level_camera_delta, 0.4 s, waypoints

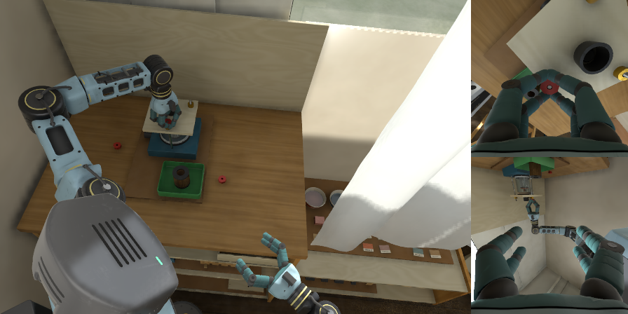R 93 832 274, -71 0 70, -70 0 -71, 80, tips 19 -48 131, 19 48 131, -19 48 131, -19 -48 131. L -183 851 718, 0 100 0, 64 0 77, 0, tips 20 1 128, 19 -6 129, -19 -5 130, -19 6 130. Base. Camera 1052, 4 82 57, 100 -5 0

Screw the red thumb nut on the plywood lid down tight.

R500500500t500500500i500500500m500500500r500499500 L500499500500497500509t499513503i500492502m500491501r500507501 B500500500
